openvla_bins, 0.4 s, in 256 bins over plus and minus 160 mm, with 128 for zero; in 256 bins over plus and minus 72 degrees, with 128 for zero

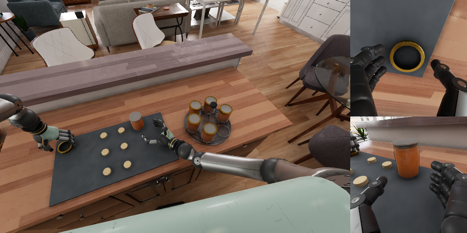R -136 70 785, -80 -40 45, 59 -65 48, 79, tips 0 -49 145, 23 47 147, 0 47 147, -23 47 147. L -585 147 745, 0 60 80, -88 38 -29, 84, tips 0 51 145, 23 -50 147, 0 -50 147, -23 -49 147. Base. Camera 738, 0 -59 -80

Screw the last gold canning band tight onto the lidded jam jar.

124 127 130 128 126 126 159 128 128 128 128 128 128 128 128 128 128 128 128 128 128 128 128 128 127 170 128 128 128 128 128 128 128 128 128 128 128 128 128 128 128
